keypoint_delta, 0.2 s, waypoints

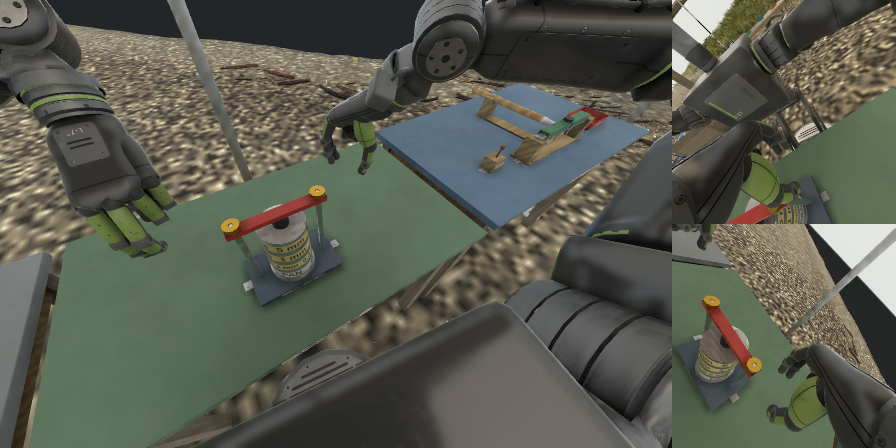R 22 260 351, -1 100 0, -82 0 58, 48, tips 16 15 124, 24 78 125, 6 79 125, -10 41 64, -21 39 58. L -259 248 183, 0 100 1, -53 -1 85, 48, tips 15 -15 124, 24 -78 125, 6 -78 125, -10 -40 66, -22 -39 59. Base. Head -22 52. Camera 1291, 0 79 61, 100 0 0

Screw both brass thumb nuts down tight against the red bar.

R525492509497499502504500496t500500500i500500500m500500500r500499502l500500500 L501500500501500497497499504t500500500i500500500m500500500r500500500l500500500 B500500500 E501500
